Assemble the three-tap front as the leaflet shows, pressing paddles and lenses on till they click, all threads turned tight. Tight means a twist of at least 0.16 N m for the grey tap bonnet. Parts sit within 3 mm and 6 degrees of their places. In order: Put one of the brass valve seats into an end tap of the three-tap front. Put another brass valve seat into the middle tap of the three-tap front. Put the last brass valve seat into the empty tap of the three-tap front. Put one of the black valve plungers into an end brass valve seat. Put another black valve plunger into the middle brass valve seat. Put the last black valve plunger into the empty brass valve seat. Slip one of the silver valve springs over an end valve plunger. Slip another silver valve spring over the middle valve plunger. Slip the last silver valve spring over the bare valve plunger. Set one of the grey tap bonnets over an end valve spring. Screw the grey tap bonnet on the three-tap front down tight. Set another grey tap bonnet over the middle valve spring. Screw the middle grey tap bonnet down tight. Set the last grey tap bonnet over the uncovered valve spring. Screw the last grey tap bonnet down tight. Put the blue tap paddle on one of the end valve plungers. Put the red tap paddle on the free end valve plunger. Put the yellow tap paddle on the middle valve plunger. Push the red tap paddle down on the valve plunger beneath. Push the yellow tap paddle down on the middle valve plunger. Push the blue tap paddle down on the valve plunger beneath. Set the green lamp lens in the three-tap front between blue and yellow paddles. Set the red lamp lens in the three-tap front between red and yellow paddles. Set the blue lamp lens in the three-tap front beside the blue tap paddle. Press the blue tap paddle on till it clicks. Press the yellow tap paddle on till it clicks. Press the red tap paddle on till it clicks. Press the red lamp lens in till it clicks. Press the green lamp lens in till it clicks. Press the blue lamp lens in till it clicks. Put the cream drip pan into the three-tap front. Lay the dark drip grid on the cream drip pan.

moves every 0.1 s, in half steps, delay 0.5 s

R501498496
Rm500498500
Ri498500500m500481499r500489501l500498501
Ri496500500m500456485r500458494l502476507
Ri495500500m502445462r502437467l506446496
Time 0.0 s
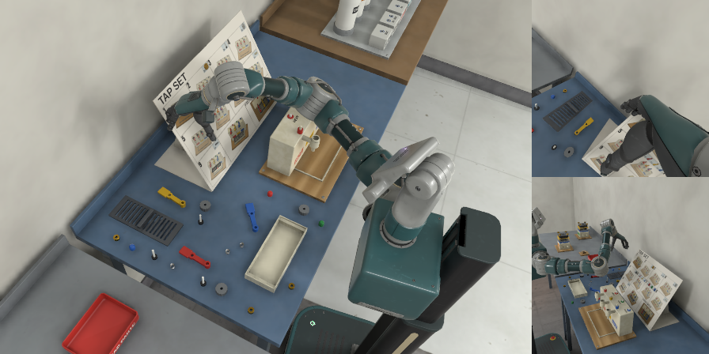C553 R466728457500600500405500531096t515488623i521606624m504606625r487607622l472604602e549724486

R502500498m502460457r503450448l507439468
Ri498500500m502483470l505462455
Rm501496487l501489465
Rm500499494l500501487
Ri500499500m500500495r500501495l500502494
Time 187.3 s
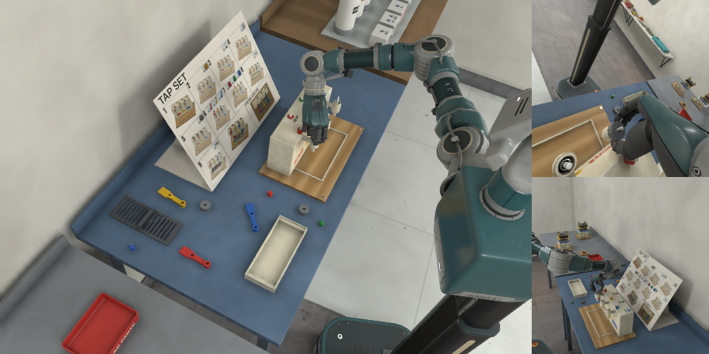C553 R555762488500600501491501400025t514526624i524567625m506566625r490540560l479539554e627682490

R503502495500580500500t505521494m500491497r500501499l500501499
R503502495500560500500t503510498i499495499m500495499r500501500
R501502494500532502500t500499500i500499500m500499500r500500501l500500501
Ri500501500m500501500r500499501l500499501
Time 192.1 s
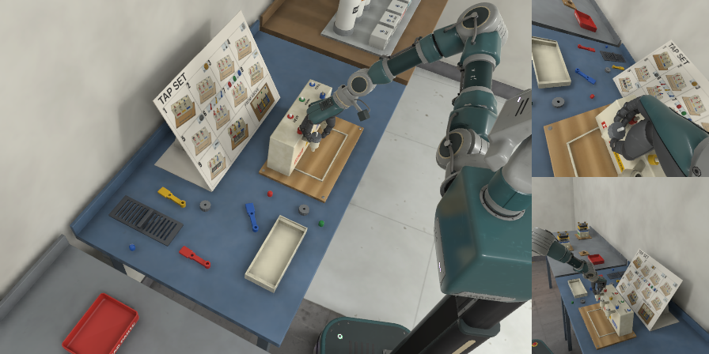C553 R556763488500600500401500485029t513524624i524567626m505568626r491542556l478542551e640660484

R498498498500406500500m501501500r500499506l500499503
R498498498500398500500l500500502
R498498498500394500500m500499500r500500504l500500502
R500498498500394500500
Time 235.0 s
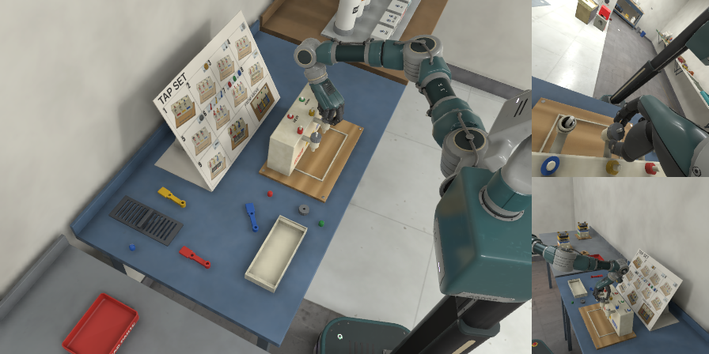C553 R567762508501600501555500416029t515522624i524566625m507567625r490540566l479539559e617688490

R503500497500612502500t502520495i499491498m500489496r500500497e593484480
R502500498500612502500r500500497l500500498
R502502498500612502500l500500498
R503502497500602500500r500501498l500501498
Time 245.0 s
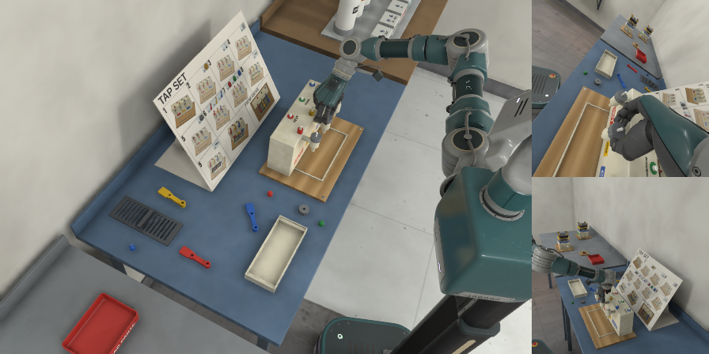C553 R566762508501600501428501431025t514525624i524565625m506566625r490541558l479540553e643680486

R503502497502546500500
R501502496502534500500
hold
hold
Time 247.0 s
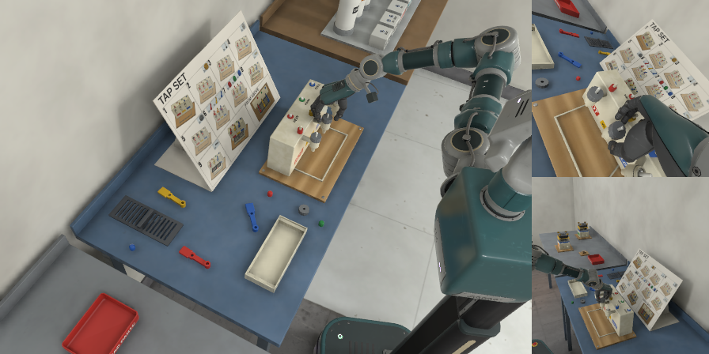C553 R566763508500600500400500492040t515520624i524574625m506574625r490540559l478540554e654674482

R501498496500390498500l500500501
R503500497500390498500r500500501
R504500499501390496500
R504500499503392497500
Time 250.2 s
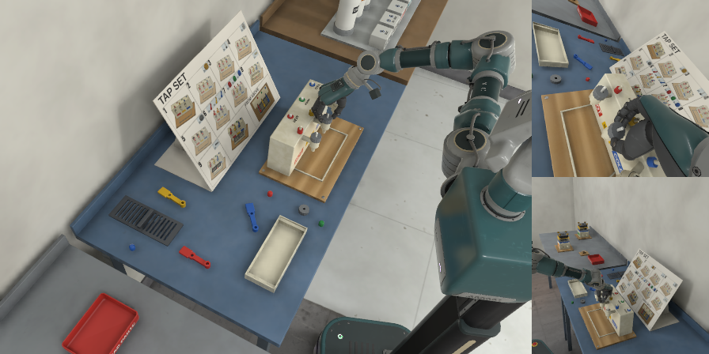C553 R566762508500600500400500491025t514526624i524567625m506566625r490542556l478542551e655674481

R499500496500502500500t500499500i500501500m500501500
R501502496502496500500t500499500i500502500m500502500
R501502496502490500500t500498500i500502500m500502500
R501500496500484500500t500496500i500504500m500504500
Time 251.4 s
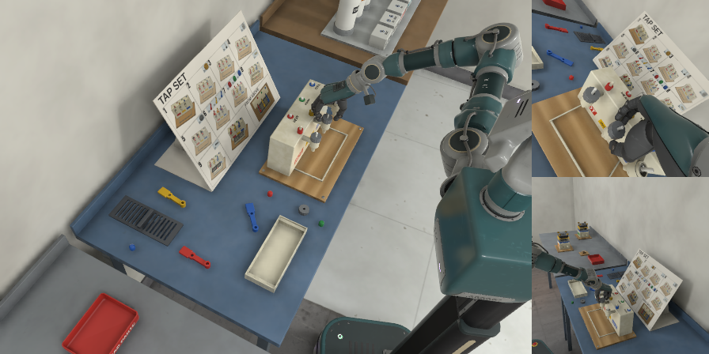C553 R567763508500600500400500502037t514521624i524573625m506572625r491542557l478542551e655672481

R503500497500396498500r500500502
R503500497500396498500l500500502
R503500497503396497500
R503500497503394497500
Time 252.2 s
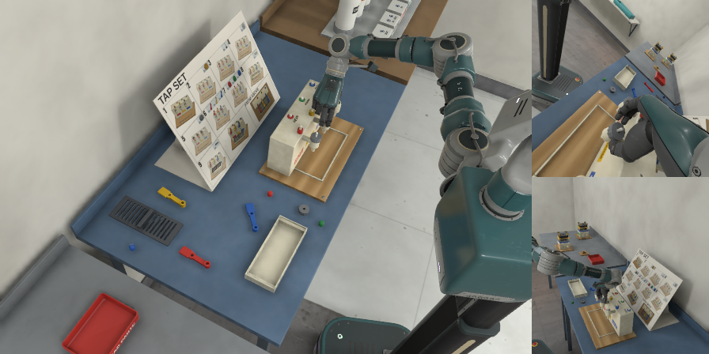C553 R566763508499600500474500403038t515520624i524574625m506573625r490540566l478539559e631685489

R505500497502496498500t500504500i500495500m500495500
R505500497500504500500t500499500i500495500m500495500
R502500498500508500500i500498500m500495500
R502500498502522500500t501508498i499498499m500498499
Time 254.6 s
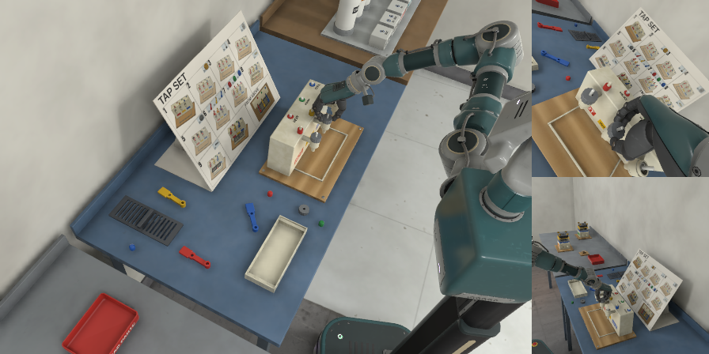C553 R566762508500600500402500520025t515527624i524567625m506566625r490542556l478541551e651664481

Rt500501500i500499500m500499500r501500500
R499500496500500500500t500499500i500501500m500501500
R501500496500496500500t500499500i500502500m500502500
R501500496500490500500t500499500i500502500m500502500
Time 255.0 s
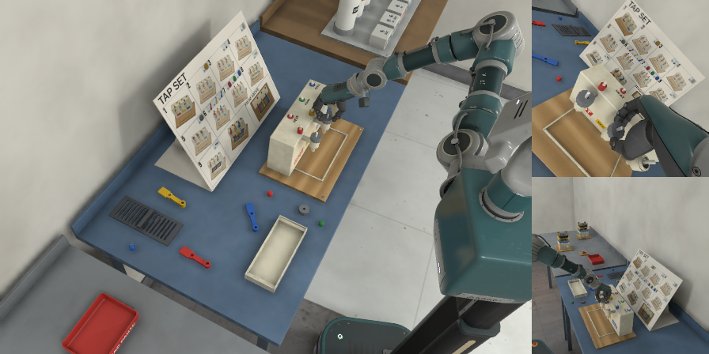C553 R566762508499600501403499524025t515527624i524567625m506566625r490543556l478542551e650663481

R499500496500482498500t500498500i500503500m500503500
R499500496500466498500t500496500i499505500m500505500r499500503l500499501
R499500496500452500500i499504500m500505500r499499504l501498505
R499498496500442502500m500503500r500498507l500499504
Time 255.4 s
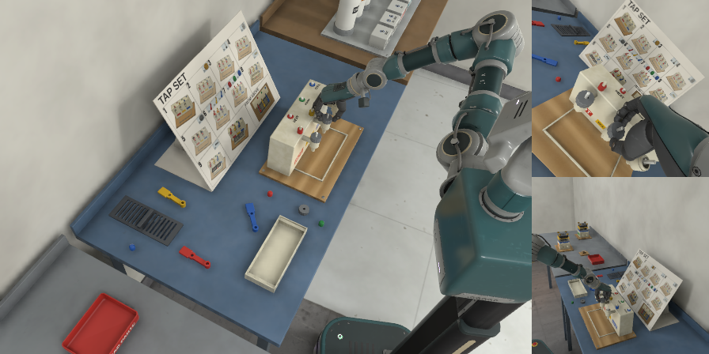C553 R566762508499600500403499525027t515525624i525568626m506567625r490543556l478542551e650663481

R499498496500430500500l500499503
R499498496500412498500r500500503l500500502
R498498498500400500500i500499500r500500502
R498498498500396500500r500500502l501500502
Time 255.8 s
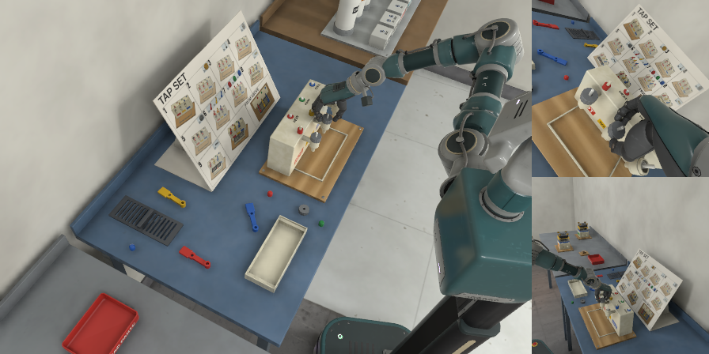C553 R566763508500600500400500506035t515522624i524573625m506572625r490542557l478541552e655673481

R500500498500396498500r500500502
R503500497500396498500r500500502l500500502
R503500497500394498500l500500502
R503500497500394498500
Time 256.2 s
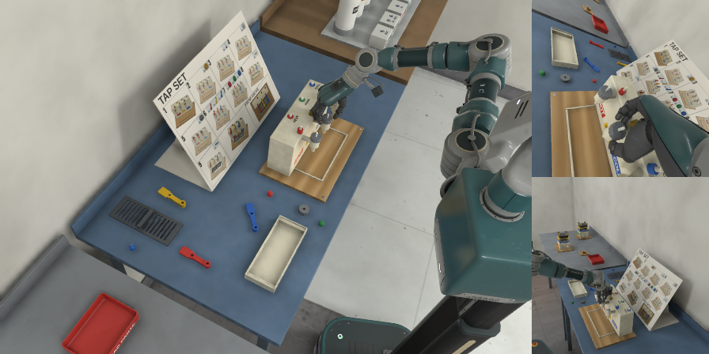C553 R566763508500600500412500452038t515520624i524574626m506574625r490541563l478540556e648682485

R502500498502396498500e417508506
R504500499502396498500
R504500499501416496500t500504500i500495500m500495500
R505500497501454496500
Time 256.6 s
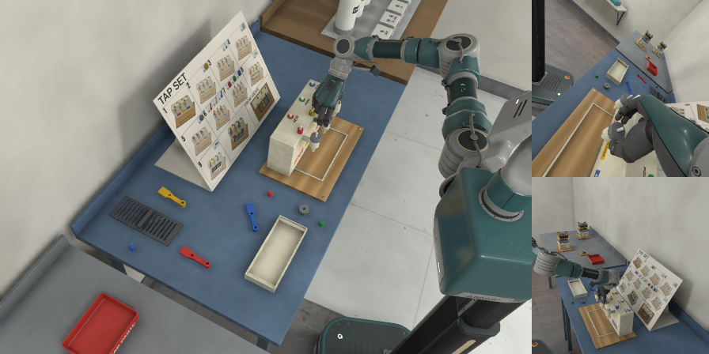C553 R566763508500600500460500408038t515520624i524573625m506574625r490541565l479540558e634685489

R504500499502484498500i500495500m500495500
R504500499502498500500t500503501i500494500m500495500
R505500497500504500500t500498500m500495500
R503500497500508500500t501500500i500498500m500499500
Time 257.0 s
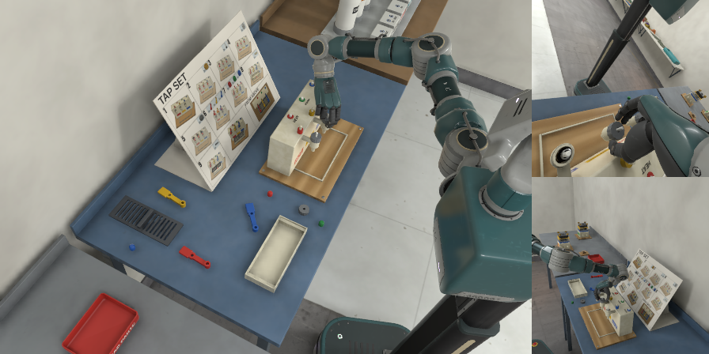C553 R566763508499600500535501406038t515520624i524573625m506574625r490541566l478539559e619686490

R502500498502530500500t501510498i499496499m500498499r500500499l500500499
R500500498502564500500t502519495i499493497m500494497r500500497l500500497
R502500498500590500500t503522494i499490497m500491496l501500497
R503500497500602502500r500500497
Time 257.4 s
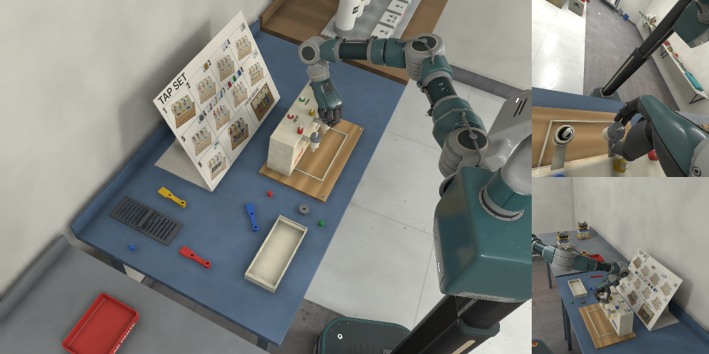C553 R566763508500600501553501415029t515523625i524567626m506567626r490541566l478539559e616687490

R503500497500608502500t504521494i498489497m499490496r500500497l501501498
R503500497500608502500l500500498
R501502496500608500500r500500497l500500498
R501502496500608500500r500500497l500500498e596496477
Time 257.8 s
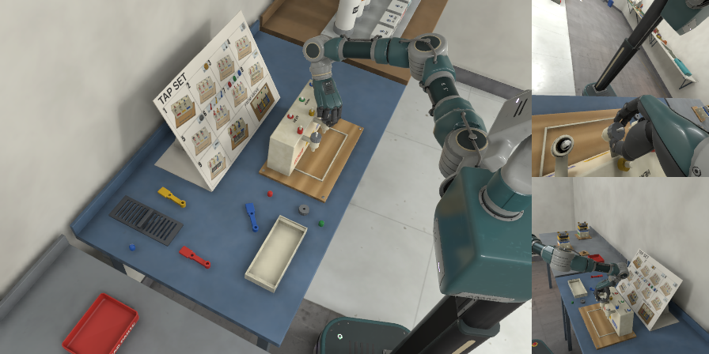C553 R566763508500600501523501403026t514525624i524566625m506567625r490541564l478540558e621686490

R501502496502610502500
R503502497502610502500t505521494m500491497r500501497l500501498
R503502497500594500500
R501502496500570500500
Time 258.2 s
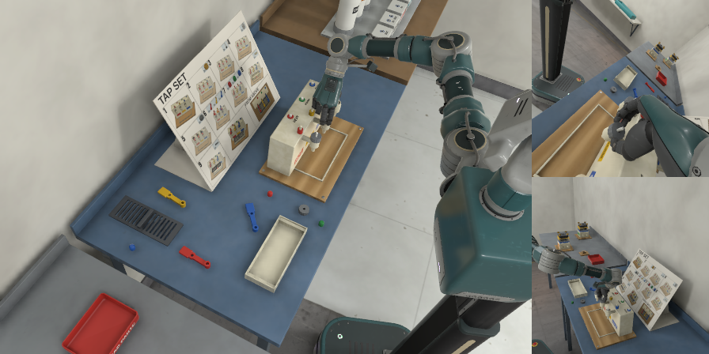C553 R566763508500600500457501409025t513526624i524566625m506566625r490541561l479540555e634683489

R501502496502552500500i498488496r499501499l500501499
R500502498502544500500
R502502498500544500500
R501502496500532500500
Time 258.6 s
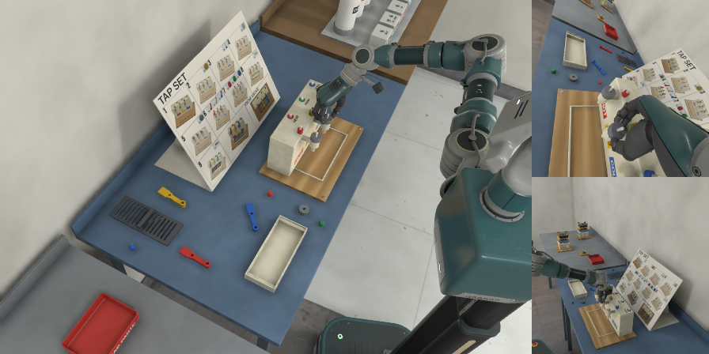C553 R566763508500600500406500467025t514526624i524566625m506566624r490541558l479540553e652680483

R499502494500514500500t502520494r500501499
hold
hold
R499502496502502500500t502514497i499491498m500494499
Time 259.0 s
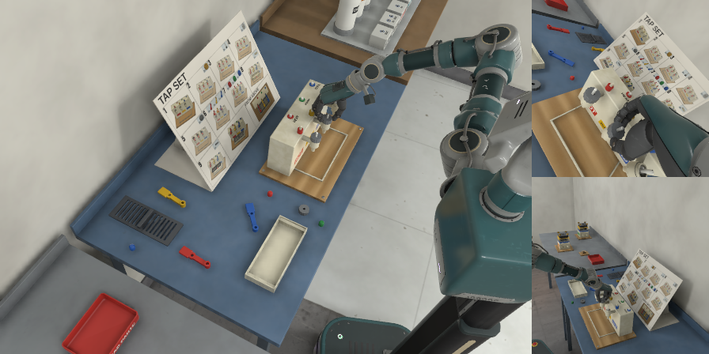C553 R566763508500600500400500510025t515526624i524566625m506565624r490542557l478542551e654670481

Rt501504499i500497499m500498499
Rt500499500i500501500m500501500
R501502496500494498500t500499500i499502500m500501500
R501502496500488498500t500499500i499502500m500502500
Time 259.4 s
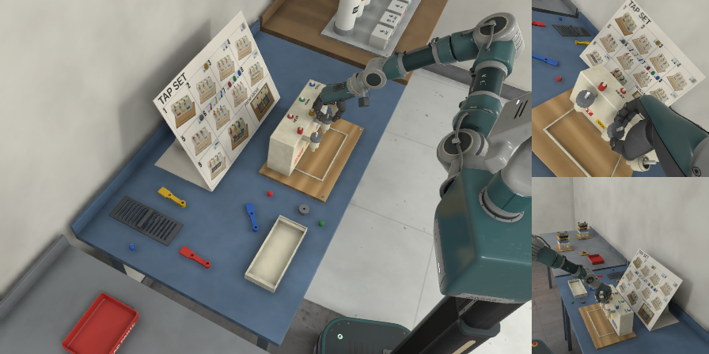C553 R566763508499600500403499524025t515526624i524566625m506565624r490543556l478542551e651664481

R501502496500482500500t500498500i500502500m500503500
R501502496500468500500t500496500i500504500m500505500
R499500494500452500500
R497498493500442500500t500498500m500502500
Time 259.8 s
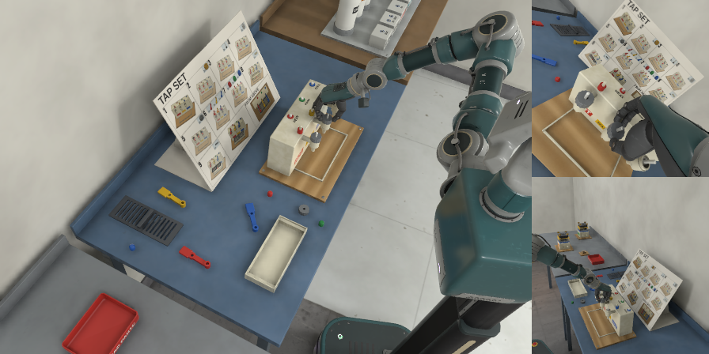C553 R566763508499600500403499525027t515525624i524567625m506566625r490543556l478542551e650663481

R497498495500432500500i500502500m500501500r500499502l500500502
R499498496500416500500i500501500r500498506l500499503
R499498496500402500500r500499505l500499503
R500498498500396498500m500501501l501498505
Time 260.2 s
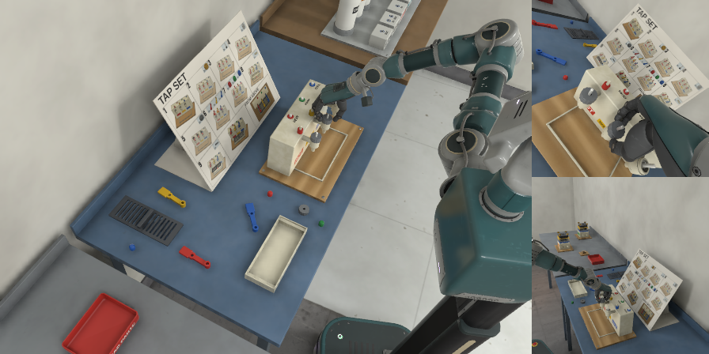C553 R567763508500600500401500512033t515522624i524571626m506570625r490543556l478542551e654670481

R500498498500394498500r500500502
R501500496500394498500r500500502l501499504
R503500497500396498500r500500502l500500502
R503500497500396498500r500500502
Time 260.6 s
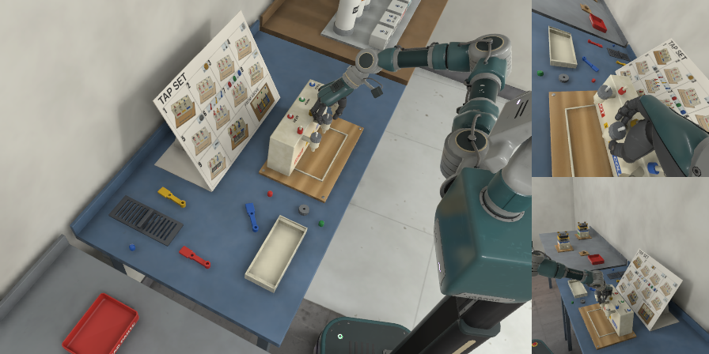C553 R566763508500600500407500463037t515520624i524573626m506572625r490541558l478541553e652681483

R504500499500396498500r500500502l500500501
R504500499502396498500e428506502
R504500499503412497500t500504501i500494500m501494500r500499502
R505500497503448497500r500499501
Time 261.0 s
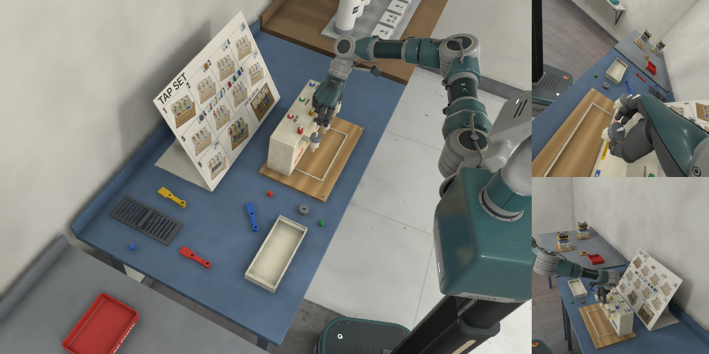C553 R566763508500600500459500409038t515520624i524573626m506573626r490541563l479539558e635685489

R505502497500480498500t500504500i500494499m500494499
R504500499500498500500t500506500i500494500m500494500
Rt500501500m500494500
R502500498502500500500t501507499i499498500m500497499
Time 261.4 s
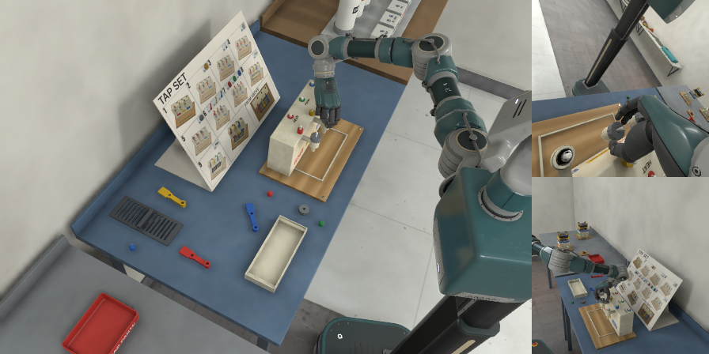C553 R566763508499600500540501408038t515520624i524573626m506573626r490541565l478539559e616687490

R502500498502500500500t503523493i498491497m499490495r500500498l501500498
R502500498500506500500t505538484i498484493m499484491r500500497
R502500498500530500500t506541481i498480492m499481490r500500497l501500497
R503500497500568500500t506541481i497479492m499480490r500500497
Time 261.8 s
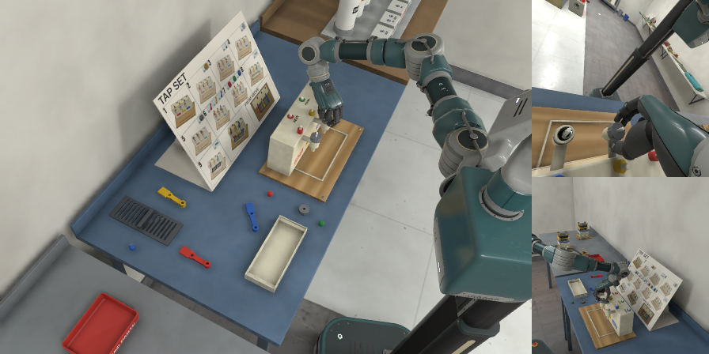C553 R566763508500600500553500415028t514524625i524567626m506566626r490540566l478539560e615687490

R503500497502596500500t506540482r500500497l501500498
R503500497502610500500r500500497l500500498
R501500494500616502500r500500497l500500498e582488492
R501502496500618502500
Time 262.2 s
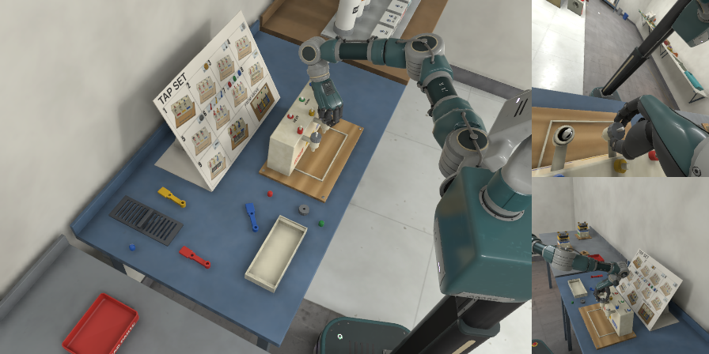C553 R566763508500600500550500413024t514527624i524566625m506565625r490540564l479539558e616687490

R501502496500618502500m501480491r500501497l500501498
R501502496500616500500e598488473
R501502496500612500500
R501502496500600502500r500501499l500501498
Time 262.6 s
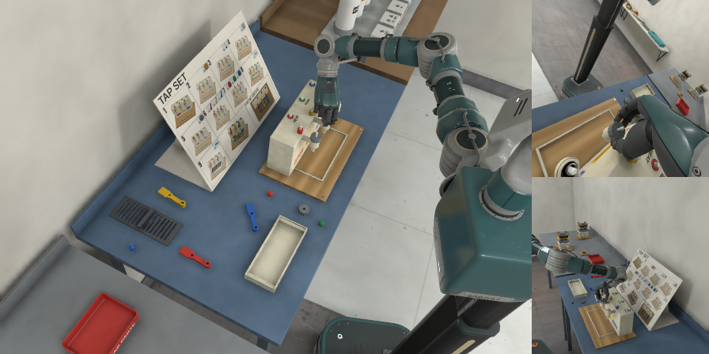C553 R566763508501600501493501400023t514527624i523566625m505565625r490540561l479539555e626685490

R503502497502590500500
R501502496502562500500
R498502498502528500500t511540482m497478490r499501499
R500502500500508500500
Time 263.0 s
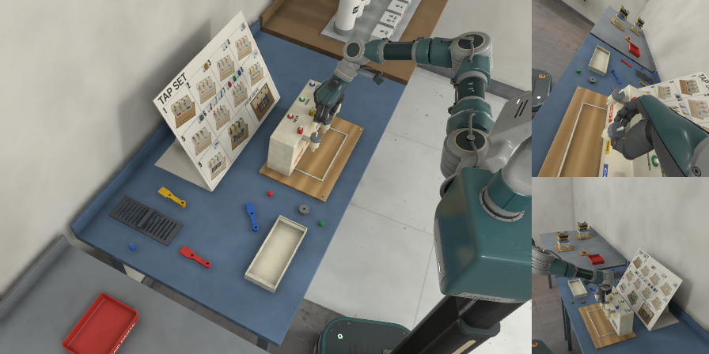C553 R566763508501600500421501439024t513527624i524566625m507566625r490541558l479540553e646682486

R500502500t515540481m498478489r500502499l500501500
hold
R500502500500512498500m502480491
R500502498500526498500
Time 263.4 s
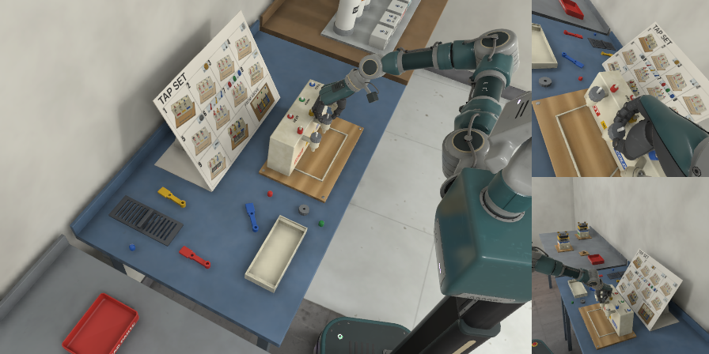C553 R566763508499600500400499499023t508527624i524564625m508566625r490541557l478541551e655674481

R500502498500534498500
R501502496500532498500
R501502496500522498500t514541481
hold
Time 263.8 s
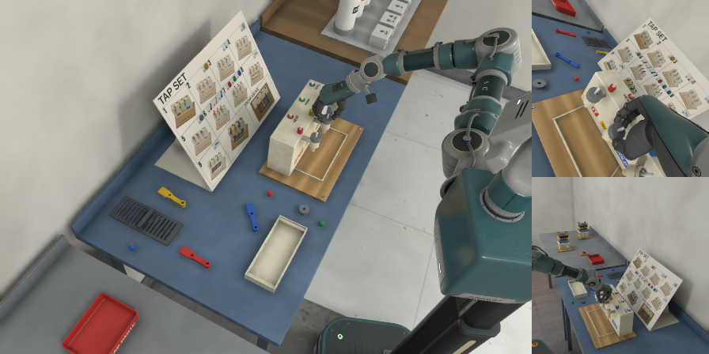C553 R566763508499600500400499501022t511527624i524564625m504564625r490543556l478542551e655673481

hold
Rt516541480i496480492m498479490
Rt515537484i497482493m498481491
Rt507518496i498492498m499491497
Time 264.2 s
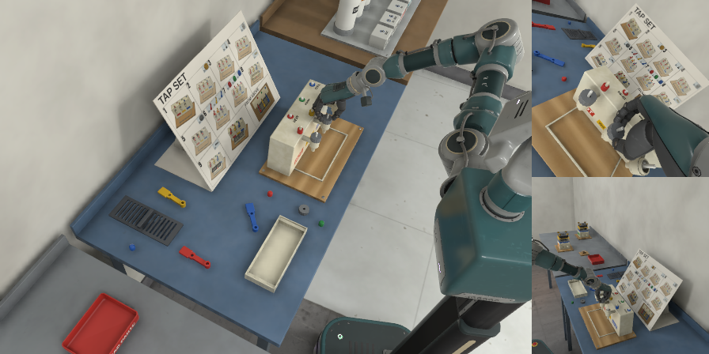C553 R566763508499600500402499520023t510527624i524564625m507565625r490543556l478542551e652667481

R501502496500500498500t499500500i501500500m501500500
Rt499499500i500501500m501501500
R501502496500502500500t500499499i500502500m500502500
R503502497500496500500t500499499i499502500m500502500
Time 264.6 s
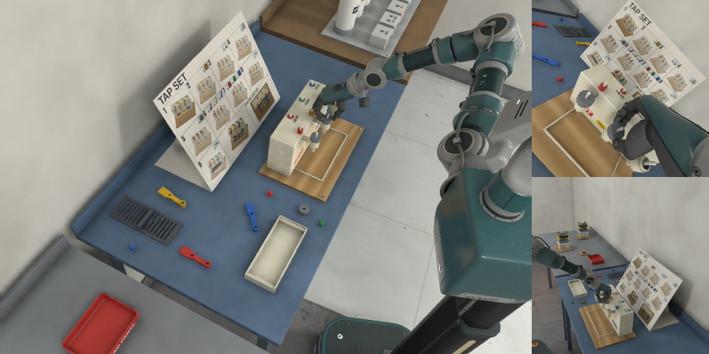C553 R566763508499600500403499523023t510527624i524564625m507565625r490543556l478542551e651665481

R503502497500486498500t501497500i499504500m500504500
R501500496500468498500t503494500i499508500m499507500r500498504l501498503
R499500496500450498500t504496501i499508500m499507500r500499503l501497504
R497498495500438500500t504499500m499503500r500498506l500499504
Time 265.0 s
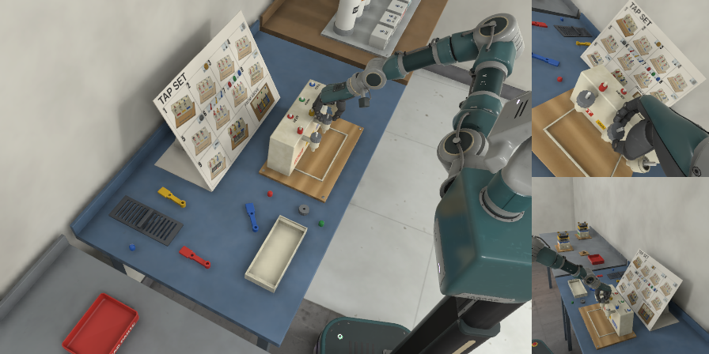C553 R566763508499600500403499523027t509524624i525566625m508567625r490543556l478542551e651664481

R497498495500426500500i500499500m500499500l500499502
R499498496500420500500t502504500i500498500r500498506l500499505
R499498496500444502500t501505500i500496500m500495500
R498498498500476500500i500496500m500495500
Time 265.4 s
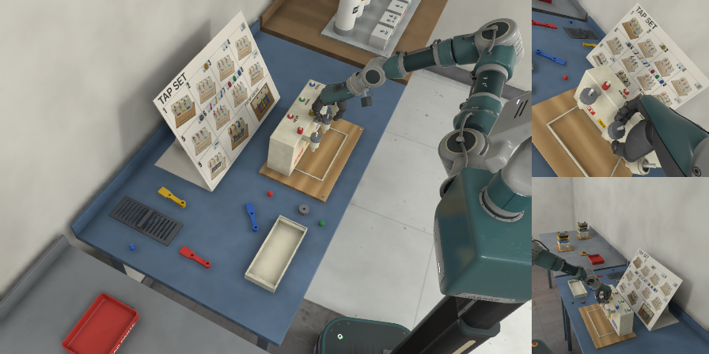C553 R567763508500600500401500513035t510521624i524571625m507571625r490543557l478542551e654669481

Rt500499500i500496500m500495500
Ri500496500m500495500
Ri500496500m500495500
Ri500496500m500499500
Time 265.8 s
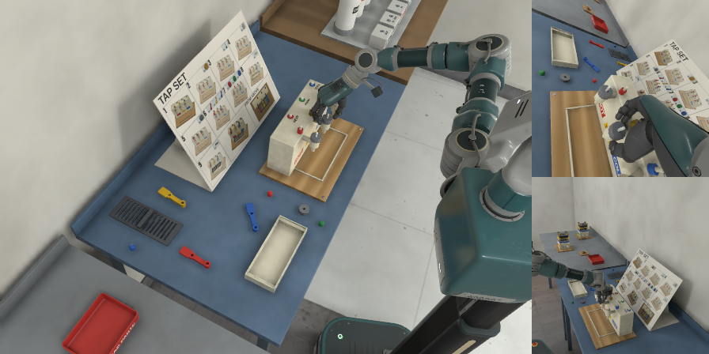C553 R566763508500600500407500463038t514521624i524574625m507573625r490540563l478539556e652681483

Ri500496500
Ri500496500
Rt501507499i500498499m500496498
Rt502520495i499492497m499489496r500501498l501501498
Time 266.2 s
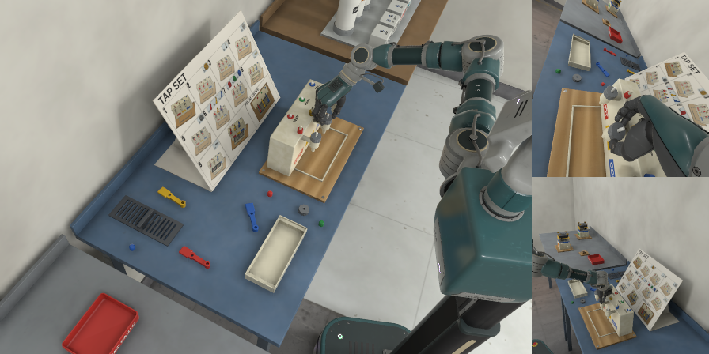C553 R566763508500600500412500453032t515522624i524569625m507568625r490540566l478539559e650682484

Rt502526492i498489496m499487495r500500497
R503498497500502500500t502528491i498486496m499486495l501501497
R500500498500518500500i498487496r500500497
R500500498500538500500i498486496m500485494r500500497l500500498
R500500498502548500500t503529490m500484494r500500497l500500498
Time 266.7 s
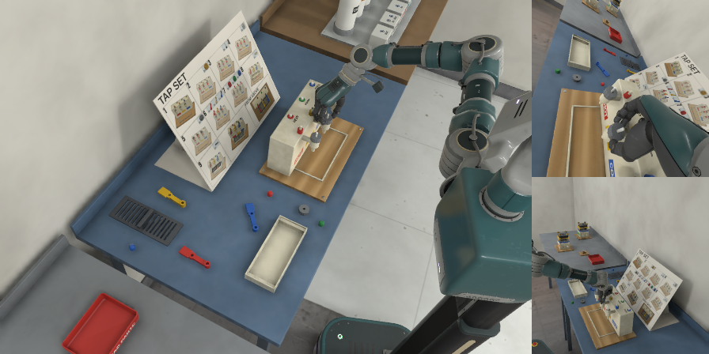C553 R566763508500600500412500453027t515524624i524565625m507566625r490540565l478539559e650682484

R502500500502552500500t506533488i497485495m499482492r500500497l500500498
R502502502500552500500t509537485i497484494m498480490l500501498
R502502502500552500500t512538484i497484494m497478489r500501497l500501498
R503500505502552500500t515538484l500501498
